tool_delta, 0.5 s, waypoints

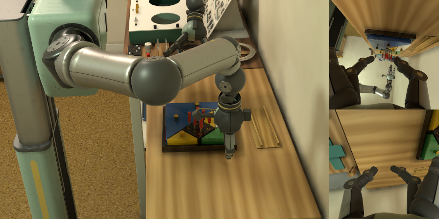R 135 882 1137, 0 100 9, 0 -9 100, 30, tips 0 -25 145, 23 102 130, 0 23 146, -23 103 129. L 62 881 1661, -10 64 -76, 99 7 -7, 45, tips 0 32 145, 23 -102 129, 0 -31 146, -23 -99 132. Camera 1036, -2 55 84, 100 4 0

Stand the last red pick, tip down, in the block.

done
